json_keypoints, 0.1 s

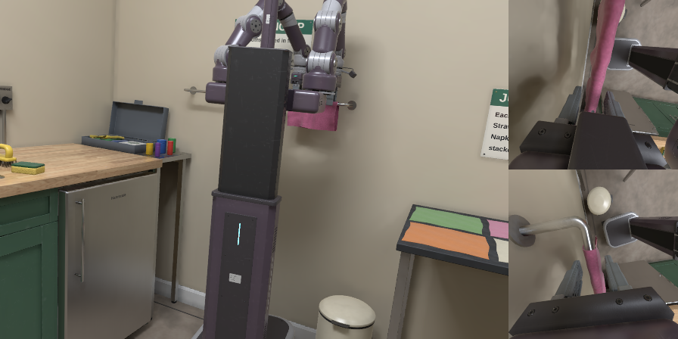R 342 -212 1263, 0 0 -100, -99 14 0, 43. L 367 -49 1260, -1 0 -100, -99 15 1, 44. Base. Camera -1573 -428 1270, 95 27 -18, 29 -95 9
{"right": {"points": [342.9, -212.0, 1382.6, 373.3, -216.4, 1262.5, 311.3, -207.5, 1262.8]}, "left": {"points": [368.3, -49.4, 1379.7, 335.4, -44.3, 1260.0, 399.1, -53.8, 1259.4]}, "base": [0.0, 0.0, 0.000]}

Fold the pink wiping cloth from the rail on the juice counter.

{"right": {"points": [342.7, -212.5, 1380.3, 372.3, -216.8, 1260.2, 312.0, -208.1, 1260.5]}, "left": {"points": [367.7, -48.2, 1377.6, 336.8, -43.9, 1257.7, 397.4, -52.9, 1257.4]}}
